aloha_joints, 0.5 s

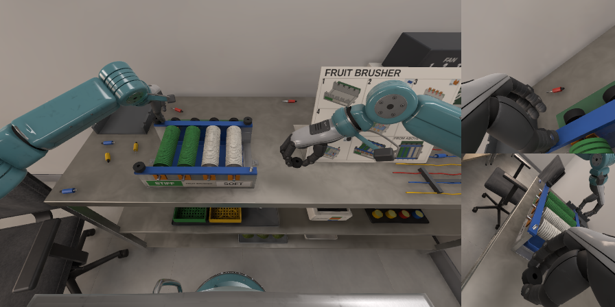R joints 70 60 -65 117 95 -63 -27, 422 -179 972, 0 0 -100, 22 98 0, 22, tips 15 27 124, 24 64 125, 6 64 125. L joints 72 41 -64 97 34 -78 61, 618 233 975, 12 2 -99, -97 -19 -12, 33, tips 19 -24 125, 24 -72 126, 6 -72 125. Torso joints 309. Base. Head 0 52. Camera 143 0 1358, 62 0 -78, 0 -100 0
[1.248, 0.709, -1.112, 1.687, 0.586, -1.367, 1.070, 0.34, 0.019, -0.024, 0.125, 0.024, -0.072, 0.126, 0.006, -0.072, 0.125, 1.227, 1.050, -1.142, 2.037, 1.653, -1.100, -0.477, 0.23, 0.015, 0.027, 0.124, 0.024, 0.064, 0.125, 0.006, 0.064, 0.125, 0.309, 0.000, 0.000, 0.000, -0.001, 0.901]

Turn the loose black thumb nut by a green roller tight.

[1.237, 0.762, -1.088, 1.654, 0.620, -1.310, 1.008, 0.28, 0.012, -0.021, 0.124, 0.024, -0.072, 0.126, 0.006, -0.073, 0.125, 1.227, 1.049, -1.142, 2.034, 1.654, -1.101, -0.478, 0.08, 0.017, 0.039, 0.122, 0.023, 0.060, 0.124, 0.006, 0.057, 0.123, 0.309, 0.000, 0.000, 0.000, -0.002, 0.901]
